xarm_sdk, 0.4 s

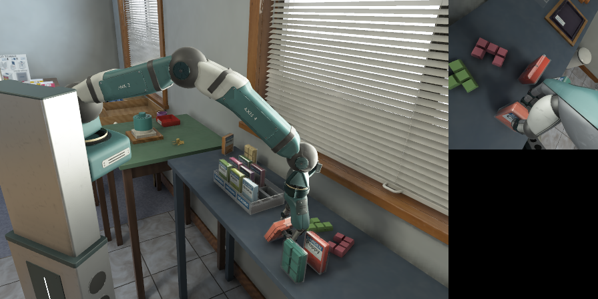R 197 -579 79, 39 49 -78, -54 -56 -63, 20, tips 16 30 123, 21 64 124, 4 66 124. Base. Camera -582 -727 643, 84 37 -39, 41 -91 2
arm.set_servo_cartesian([196.5, -579.4, 78.7, -141.0, 2.5, -41.9])
arm.set_gripper_position(173)
arm.move_thumb(16.0, 30.4, 123.1)
arm.move_index(21.0, 63.9, 124.2)
arm.move_middle(3.9, 66.0, 124.3)
base.move(0.0, 0.0, 0.0)

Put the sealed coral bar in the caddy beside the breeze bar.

arm.set_servo_cartesian([240.3, -571.5, 129.0, -143.3, -0.6, -28.3])
arm.set_gripper_position(41)
arm.move_thumb(17.0, 51.8, 114.8)
arm.move_index(20.4, 46.5, 118.3)
arm.move_middle(4.9, 57.0, 121.3)
